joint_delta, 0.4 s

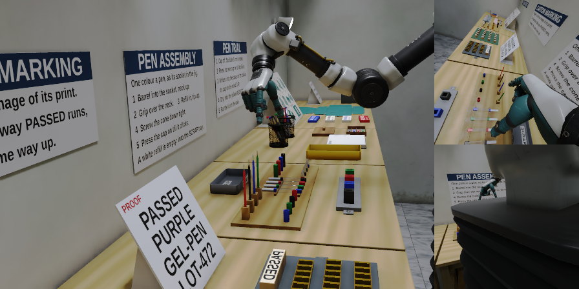R joints 43 19 85 57 -107 -26, 545 -234 219, -21 19 -96, 67 74 0, 72, tips 15 -12 123, 16 105 124, 6 44 74, -10 40 66, -21 39 60. Torso joints 398. Base. Camera 797 957 394, -9 -98 -20, -99 10 -5

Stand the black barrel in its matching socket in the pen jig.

R502537486587492469499t500500500i500500500m500500500r500500500l500500500
